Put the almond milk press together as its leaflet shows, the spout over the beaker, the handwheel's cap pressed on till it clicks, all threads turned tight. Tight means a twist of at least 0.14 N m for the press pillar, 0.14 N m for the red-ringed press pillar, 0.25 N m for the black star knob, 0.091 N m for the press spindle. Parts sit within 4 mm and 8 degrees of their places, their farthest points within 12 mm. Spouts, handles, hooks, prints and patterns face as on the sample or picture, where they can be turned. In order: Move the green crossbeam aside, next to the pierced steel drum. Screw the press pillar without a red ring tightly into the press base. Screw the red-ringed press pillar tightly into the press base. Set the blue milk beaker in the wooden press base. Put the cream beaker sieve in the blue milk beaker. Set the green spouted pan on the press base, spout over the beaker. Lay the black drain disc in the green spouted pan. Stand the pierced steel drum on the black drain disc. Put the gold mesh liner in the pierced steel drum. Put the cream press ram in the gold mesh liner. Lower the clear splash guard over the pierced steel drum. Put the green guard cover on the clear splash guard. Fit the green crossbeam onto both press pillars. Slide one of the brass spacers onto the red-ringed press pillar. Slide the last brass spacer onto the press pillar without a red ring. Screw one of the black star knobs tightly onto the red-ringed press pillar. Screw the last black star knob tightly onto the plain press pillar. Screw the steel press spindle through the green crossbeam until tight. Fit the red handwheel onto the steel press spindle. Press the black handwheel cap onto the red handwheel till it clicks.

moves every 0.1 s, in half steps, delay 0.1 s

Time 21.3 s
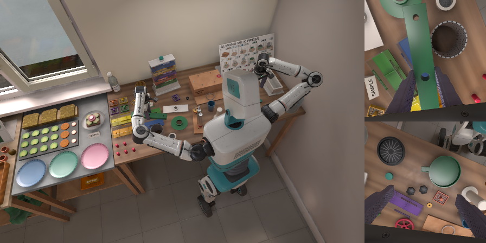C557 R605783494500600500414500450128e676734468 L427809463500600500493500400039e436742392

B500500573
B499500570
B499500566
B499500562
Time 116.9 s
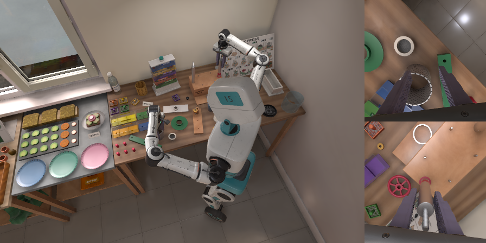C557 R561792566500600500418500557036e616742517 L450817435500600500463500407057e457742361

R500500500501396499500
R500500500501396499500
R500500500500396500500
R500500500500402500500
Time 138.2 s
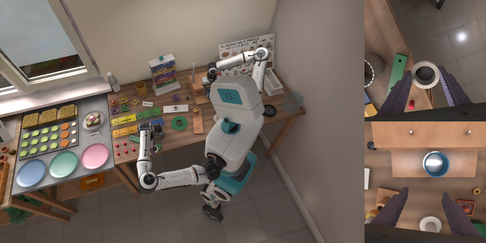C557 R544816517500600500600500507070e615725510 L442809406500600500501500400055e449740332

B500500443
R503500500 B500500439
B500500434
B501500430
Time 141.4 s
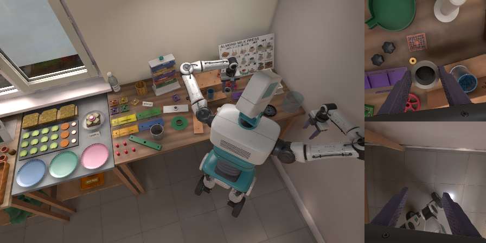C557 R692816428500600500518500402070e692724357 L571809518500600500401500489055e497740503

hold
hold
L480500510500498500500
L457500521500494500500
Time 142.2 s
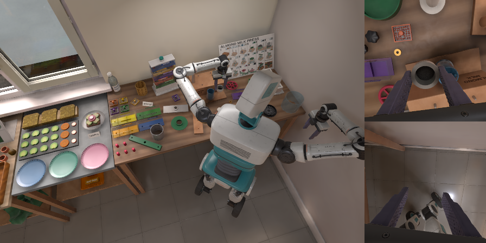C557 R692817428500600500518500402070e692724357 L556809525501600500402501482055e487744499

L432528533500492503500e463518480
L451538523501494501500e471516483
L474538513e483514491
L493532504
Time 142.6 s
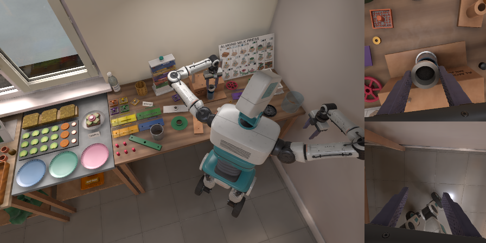C557 R692817428500600500518500402070e692724357 L543816532500600500403500477055e478749495

L500518500
L501506499
hold
hold
hold
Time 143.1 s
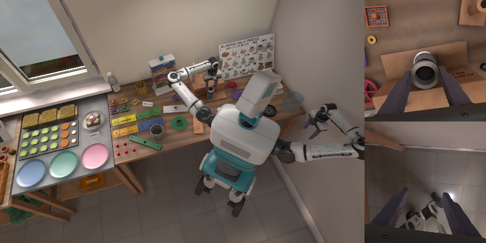C557 R692816428500600500518500402070e692724357 L542819532500600500403500477055e477750495

L501504501
L501508501
L500510500
L500510500
L500510500
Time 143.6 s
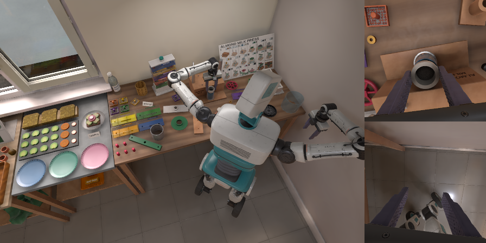C557 R692816428500600500518500402070e692724357 L543820532500600500403500477055e477751495

L500510500
L500510500499500499500
L500510500
L500510500
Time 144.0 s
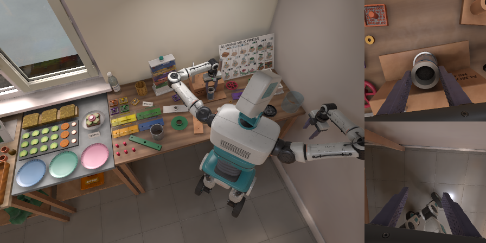C557 R692816428500600500518500402070e692724357 L543823532500600500403500477055e477751495

L500510500
hold
L500506500
hold
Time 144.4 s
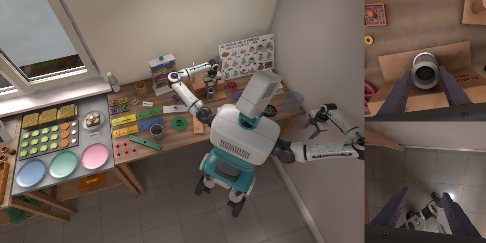C557 R692816428500600500518500402070e692724357 L543824532500600500403500477055e477752495

L500500500500500500500
hold
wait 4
L500500500500500500515
hold
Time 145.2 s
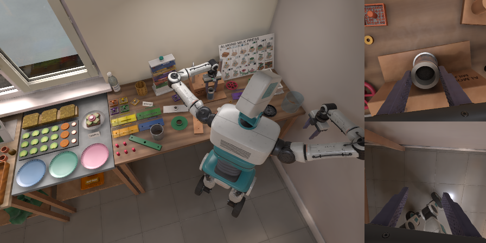C557 R692816428500600500518500402070e692724357 L543824532500600500403500477055e477752495

L500502500
hold
hold
hold
L499476499
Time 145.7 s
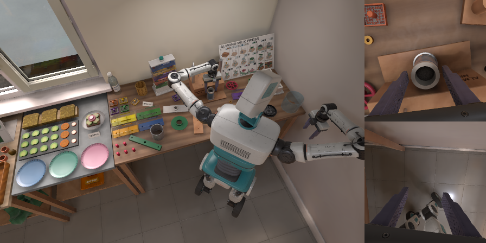C557 R692816428500600500518500402070e692724357 L543824532500600500403500477070e477752495

L503454497500502500500
L526450484500512500500
L551462470500526500500
L573480455500538500500
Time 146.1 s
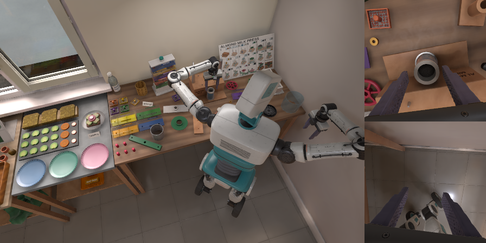C557 R692816428500600500518500402070e692724357 L545817531500600500402500480070e478750495

L586496448500546500500e555476528
L590508444499548501500e562476530
L590512444499548499500e570482528
L590514444499546499500
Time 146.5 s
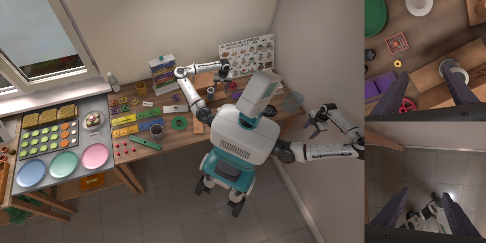C557 R692816428500600500518500402070e692724357 L562815520499600500401499513070e490745501

L589516446499546499471
L589518446499548499500
L589518446500548497500
L589518446501546499500e590498512
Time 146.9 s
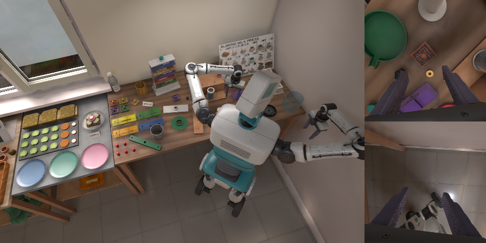C557 R692816428500600500518500402070e692724357 L584819506500600499414500551068e512743508

L589522446500546500500e593498507
L587526447499546499500e593506501
L583532448500544497500e589516497
L568542456500536497500e577522495
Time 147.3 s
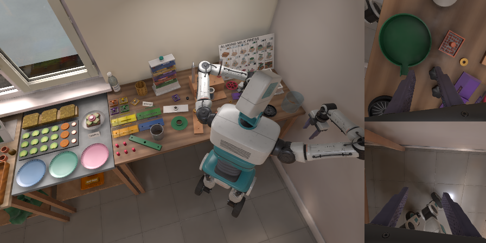C557 R692817428500600500518500402070e692724357 L601823496499600500434500575041e528744508

L552548468499526499500
L526546484499514499500
L507536496
L500518500501500499500
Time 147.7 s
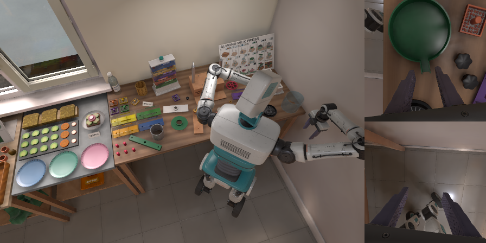C557 R692817428500600500518500402070e692724357 L612833488499600499451500587041e542749507

hold
L500500500
hold
L499504501
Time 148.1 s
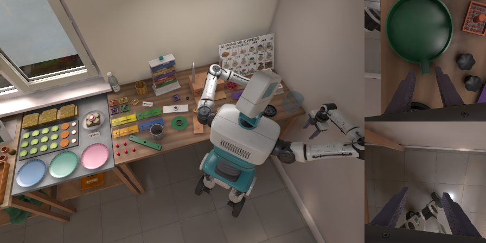C557 R692817428500600500518500402070e692724357 L613835488500600500451500587041e542750507

L499520501
L500536500
L500540500
L500534500
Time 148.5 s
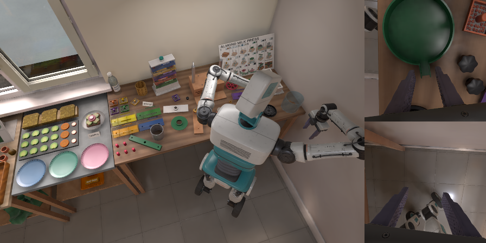C557 R692816428500600500518500402070e692724357 L612839488500600500451500587041e542752507

L500520500
hold
hold
L500500500500500500476
hold
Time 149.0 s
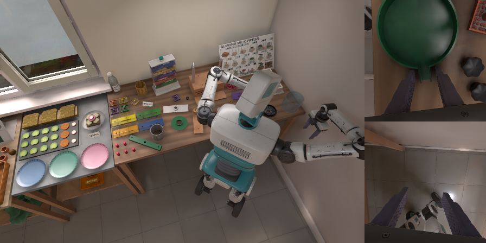C557 R692816428500600500518500402070e692724357 L612844488500600500451500587041e543755508

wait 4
L500500500500500500492
hold
hold
L500490500
L499474501
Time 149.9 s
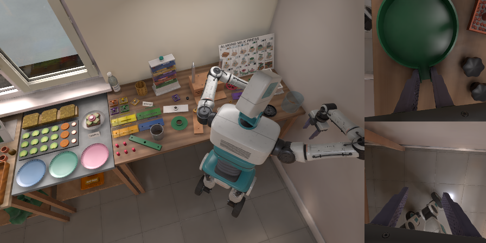C557 R692816428500600500518500402070e692724357 L612844488500600500451500587023e543755508

L497444503e490464498
L494418503499502501500e486452497
L488402508499510501500e478452496
L478400515500518500500e465456497
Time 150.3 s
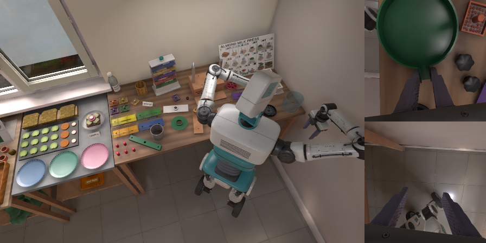C557 R692816428500600500518500402070e692724357 L612833489500600500451500587023e541749507

L464404525500528500500e450462499
L448414535499536501500e438470500
L436430545499546501500e428484501
L426446552500554503500e421492499
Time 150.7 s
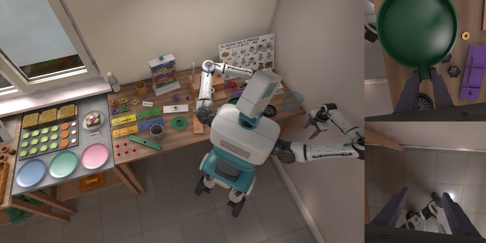C557 R692816428500600500518500402070e692724357 L604812494501600500470501595023e530740507

L418464556500558503500
L415476559501560501500
L412488561500564500500
L411494560499566501500
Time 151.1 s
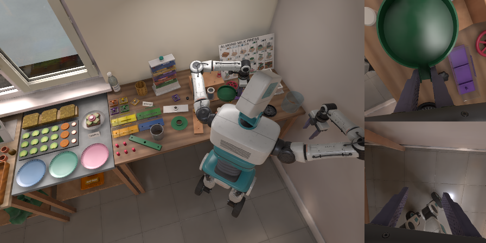C557 R692817428500600500518500402070e692724357 L587803506501600500513500599023e511741507

L411496560500564503500e427516483
L412498561503564503500e433514480
L412500561501564501500e440516479
L412502561501566501500
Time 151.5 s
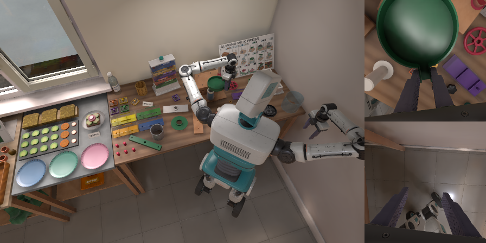C557 R692816428500600500518500402070e692724357 L567802520501600499559500581023e494746504

L411506563501566501500
L415512559501562501500
L429526549501552501500
L445538537503542503500
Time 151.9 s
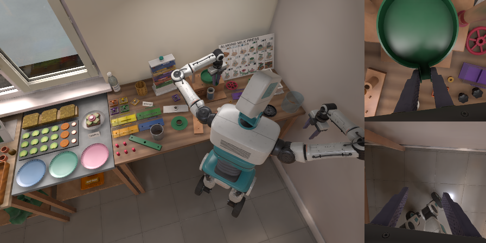C557 R692816428500600500518500402070e692725357 L548804533501600499590500544023e483751499

L471538521503524503500
L491530508
L500516500
L501504499501500499500
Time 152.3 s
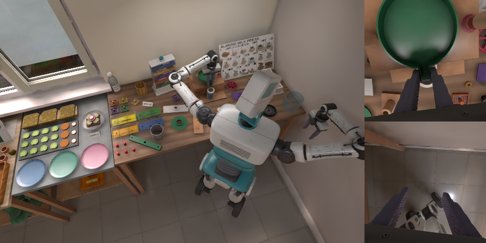C557 R692816428500600500518500402070e692725357 L541813539499600499597501526023e479755497

hold
hold
L500500500
L500504500503502500500
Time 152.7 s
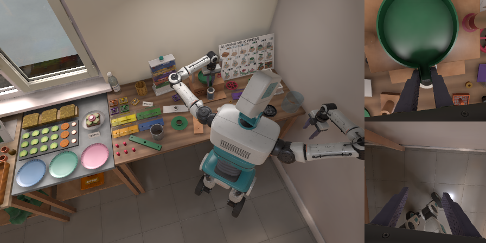C557 R692816428500600500518500402070e692725357 L541813538500600499597500526023e479755497

L501508499
L501508499
L500508500501500501500
L500508500
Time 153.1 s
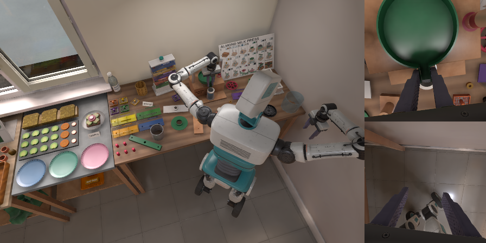C557 R692816428500600500518500402070e692725357 L541814538500600500597500525023e479755497

L500508500
L500508500
L500508500
L500508500
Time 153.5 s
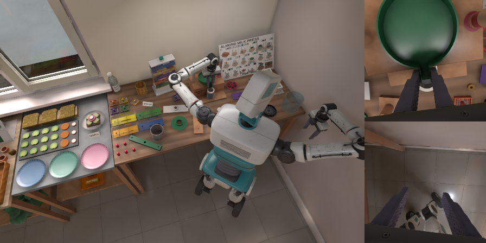C557 R692816428500600500518500402070e692725357 L541817538500600500597500525023e479756497

L500506500
hold
hold
L500500500
hold
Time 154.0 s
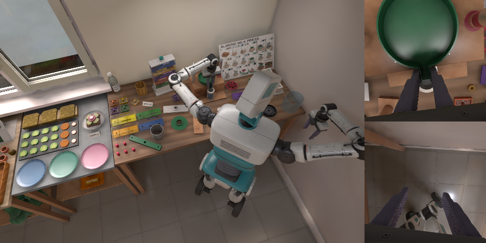C557 R692817428500600500518500402070e692725357 L541817538500600500597500525023e479756497

hold
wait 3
L499500501500500500514
hold
L500502500
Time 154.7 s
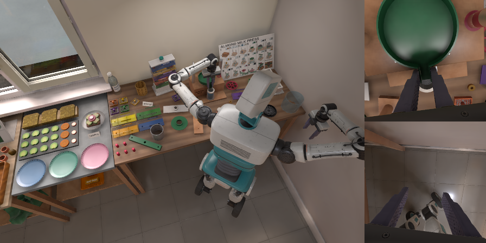C557 R692816428500600500518500402070e692725357 L541817538500600500597500525023e479756497

hold
hold
hold
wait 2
L500476500
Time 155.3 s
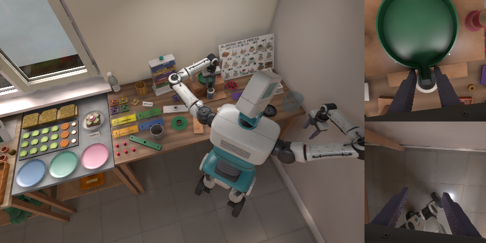C557 R692816428500600500518500402070e692725357 L541818538500600500597500525037e479756497

L503454497
L529450487
L558462477
L582480471
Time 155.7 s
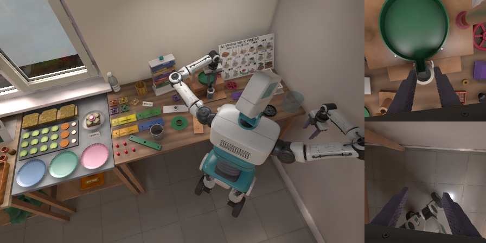C557 R692816428500600500518500402070e692724357 L547808536500600500597500525037e483753499

L595496464500498500500e561486531
L601508462e564484528
L601512462500498500514
L601514462
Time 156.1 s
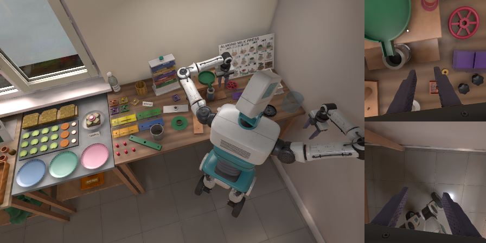C557 R692817428500600500518500402070e692725357 L566808529500600501597500526037e493751504

L598518462
L598518462500498497500
L599518460e584494512
L599516463
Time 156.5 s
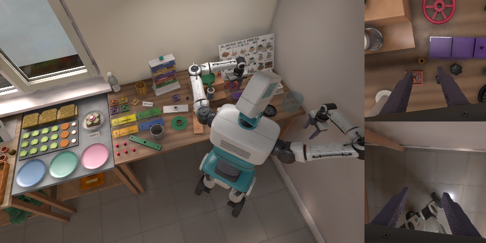C557 R692816428500600500518500402070e692725357 L587812520500600500596500527051e511751509

L599516463
L598518462499498499500
L599516463e595502488
L599518463e597502481
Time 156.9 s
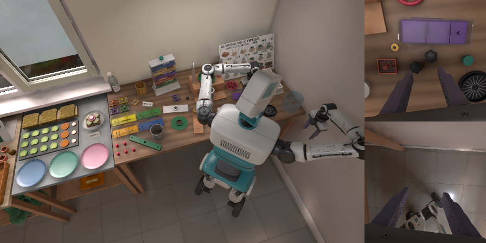C557 R692817428500600500518500402070e692724357 L609816512500600500596500528051e532751509

L598518462e594506476
L598520462501498499500
L599522463
L598526464
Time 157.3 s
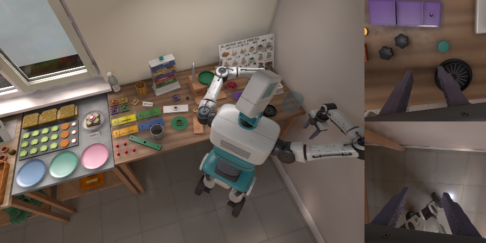C557 R692816428500600500518500402070e692724357 L631820503499600500596501529051e553752504

L593532466
L578542469
L556548478
L530546491e531520474
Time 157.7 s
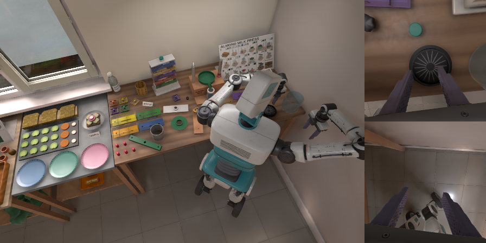C557 R692817428500600500518500402070e692724357 L649828495499600500596501529051e573758492

L510536499
L501520501
hold
L500500503500498500500
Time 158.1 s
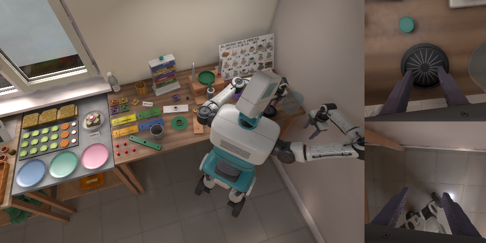C557 R692816428500600500518500402070e692725357 L652835495500600500596500529051e577761488

hold
hold
L499518499
L499536499
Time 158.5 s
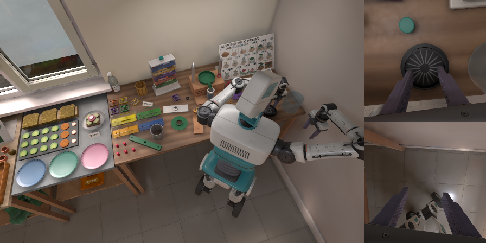C557 R692816428500600500518500402070e692725357 L652835495500600500595500530051e577761488

L499542499
L500534500500500500523
L500520500
hold
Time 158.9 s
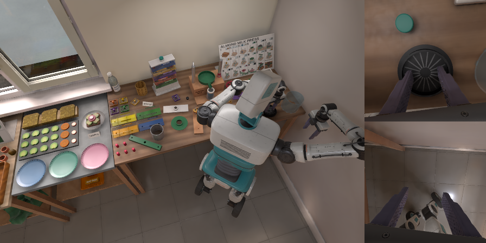C557 R692816428500600500518500402070e692725357 L652843495500600500595500530051e578766488

hold
hold
hold
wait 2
L500488500
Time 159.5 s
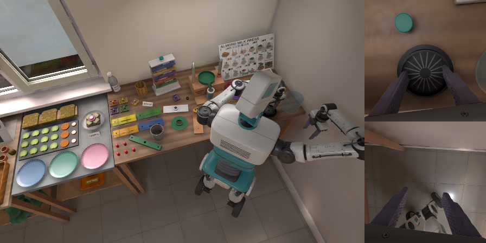C557 R692816428500600500518500402070e692725357 L652843495500600500595500530071e578766488

L499472501
L496446501
L487424504e481452515
L470414514500498500500
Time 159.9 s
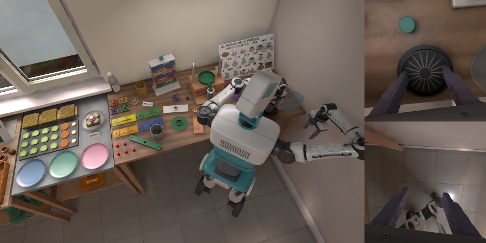C557 R692816428500600500518500402070e692725357 L650832495500600500595500530071e576760490

L451416521
L434428528499498499500
L422442534500496500500
L412456537499496501500e419472542
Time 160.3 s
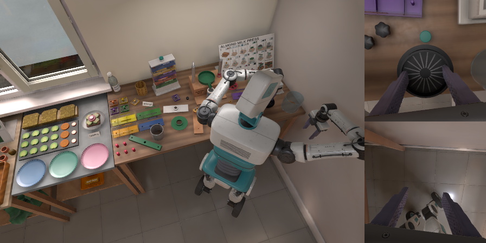C557 R692817428500600500518500402070e692724357 L639818500501600500595499532071e566753497

L409466537499496501500e412478537
L405474538499494501500e408486533
L403480540e410488526
L402484541499496501500
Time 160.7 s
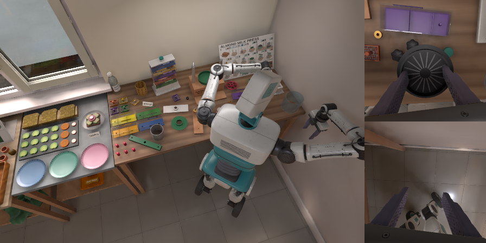C557 R692816428500600500518500402070e692725357 L616810510501600500594499535071e541747507

L403486540499494501500
L405486541
L405486541500496503500
L403486540500496503500e415498496
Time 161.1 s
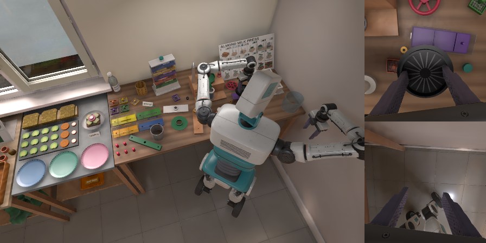C557 R692816428500600500518500402070e692725357 L595807519501600500592499539071e521748509

L403486540500494500500e415496491
L402486541500494500500
L405486541500496503500
L405486541500496503500
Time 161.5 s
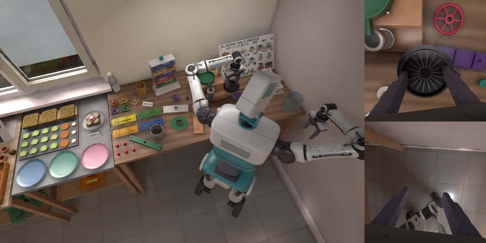C557 R692817428500600500518500402070e692725357 L576804527501600500591499542071e506748508

L405486541499496501500
L405486544500496500500e441502478
L406486548501494501500e450500478
L410486553501494501500e461500481
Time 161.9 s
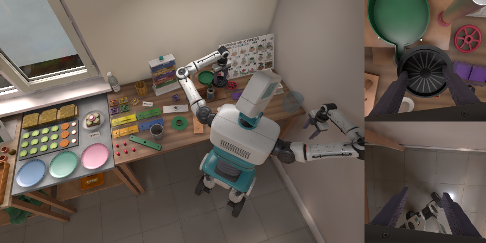C557 R692816428500600500518500402070e692725357 L556801537501600500590499544071e492750503

L416486556500496500500
L428488569500496500500
L444496578501496501500
L469522567
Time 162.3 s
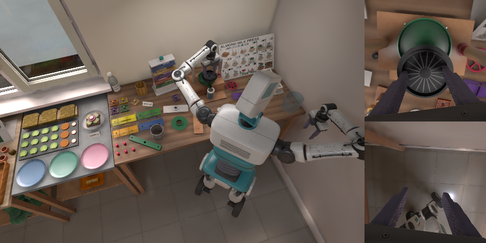C557 R692816428500600500518500402070e692724357 L538798551501600499588499548071e485750500

L487546550501498501500
L497548527
L500536508
L500518500
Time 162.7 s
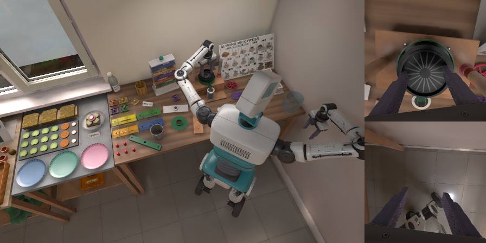C557 R692816428500600500518500402070e692724357 L535808560500600500587500549071e488753502

hold
hold
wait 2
L503502500
L503506500
